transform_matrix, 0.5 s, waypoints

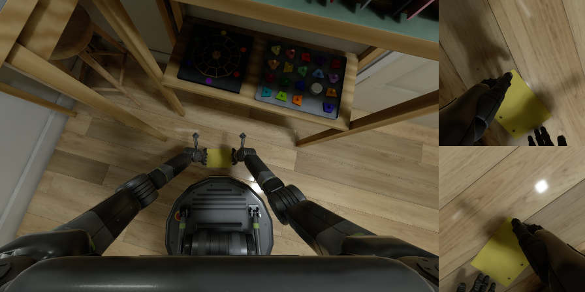R 384 -22 89, 1 86 -52, 0 -52 -86, 29, tips 55 104 74, 27 141 100, 4 155 99, -17 145 97, -40 122 85. L 384 20 90, 0 -86 -51, -1 -51 86, 28, tips 56 -104 74, 26 -141 100, 5 -153 102, -18 -145 97, -40 -122 85. Base. Head 0 52. Camera 298 0 989, 16 0 -99, 0 -100 0
right matrix: 1.000 -0.003 0.006 0.384 -0.006 -0.518 0.855 -0.022 0.001 -0.855 -0.518 0.089; gripper: 0.029; thumb: 0.055 0.104 0.074; index: 0.027 0.141 0.100; middle: 0.004 0.155 0.099; ring: -0.017 0.145 0.097; little: -0.040 0.122 0.085
left matrix: 1.000 -0.006 -0.003 0.384 -0.005 -0.508 -0.862 0.020 0.004 0.862 -0.508 0.090; gripper: 0.028; thumb: 0.056 -0.104 0.074; index: 0.026 -0.141 0.100; middle: 0.005 -0.153 0.102; ring: -0.018 -0.145 0.097; little: -0.040 -0.122 0.085
base: 0.000 0.000 0.000
head: -0.002 0.899

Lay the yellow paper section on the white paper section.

right matrix: 1.000 0.012 0.010 0.384 -0.003 -0.505 0.863 -0.013 0.016 -0.863 -0.505 0.090; gripper: 0.028; thumb: 0.055 0.104 0.075; index: 0.027 0.143 0.097; middle: 0.005 0.152 0.103; ring: -0.018 0.145 0.097
left matrix: 1.000 -0.017 -0.002 0.384 -0.011 -0.502 -0.865 0.013 0.013 0.864 -0.502 0.090; gripper: 0.030; index: 0.027 -0.144 0.096; middle: 0.004 -0.153 0.103; ring: -0.018 -0.144 0.097
base: 0.001 0.000 0.000
